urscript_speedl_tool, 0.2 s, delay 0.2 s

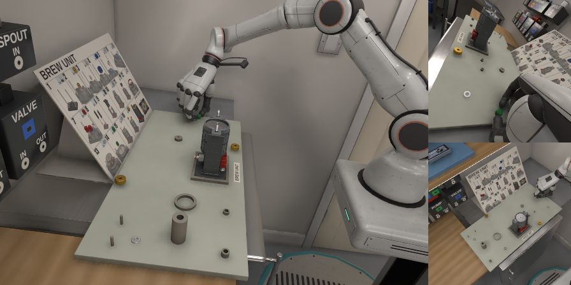R -1 478 969, 0 100 0, -54 0 -84, 10, tips 24 44 155, 25 90 157, 9 61 105, -14 57 93, -30 55 84. Base. Camera 1342, 6 51 86, 99 -12 0

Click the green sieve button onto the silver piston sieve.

speedl(in_tool([0.000, 0.000, 0.000, 0.00, 0.00, 0.00]), a=5)
rq_move(248)
set_thumb([0.000, 0.010, 0.001])
set_index([-0.002, -0.014, 0.000])
set_middle([0.000, 0.000, 0.000])
set_ring([0.000, 0.000, 0.000])
set_little([0.000, 0.000, 0.000])
set_base([0.000, 0.000, 0.00])
